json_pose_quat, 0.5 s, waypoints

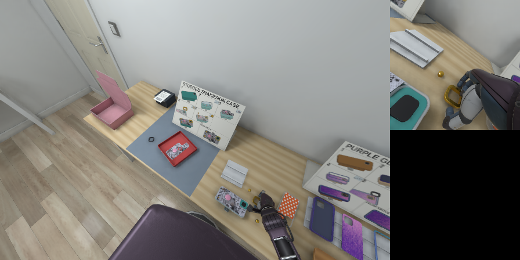R 389 -146 0, 1 14 -99, 100 -3 1, 32, tips 13 9 91, 13 70 92, 5 37 62, -8 33 55, -18 33 50. Base. Camera 111 39 771, 49 34 -80, 56 -83 0
{"arm": {"position": [0.389, -0.146, 0.000], "rotation": [0.046, -0.715, -0.696, -0.053], "gripper": 0.032, "thumb": [0.013, 0.009, 0.091], "index": [0.013, 0.070, 0.092], "middle": [0.005, 0.037, 0.062], "ring": [-0.008, 0.033, 0.055], "little": [-0.018, 0.033, 0.050]}, "base": [0.000, 0.000, 0.000]}

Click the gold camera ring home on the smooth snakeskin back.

{"arm": {"gripper": 0.020, "thumb": [0.013, 0.016, 0.091], "index": [0.014, 0.060, 0.092], "middle": [0.005, 0.037, 0.063], "ring": [-0.008, 0.033, 0.054], "little": [-0.018, 0.032, 0.050]}}
